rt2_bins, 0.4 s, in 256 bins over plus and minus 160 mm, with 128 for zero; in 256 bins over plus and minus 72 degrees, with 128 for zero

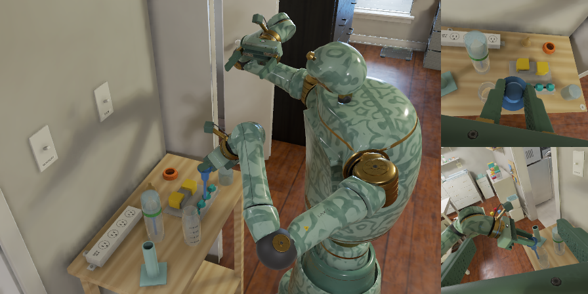R 352 -109 524, 65 71 -29, 72 -69 -8, 110. L 488 26 300, 52 -46 -72, -66 -75 0, 26. Base. Camera 534 994 1066, -8 -80 -59, -99 11 -3

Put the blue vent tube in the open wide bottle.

0 128 128 128 128 128 128 0 166 140 108 131 132 128 198 128 128 128
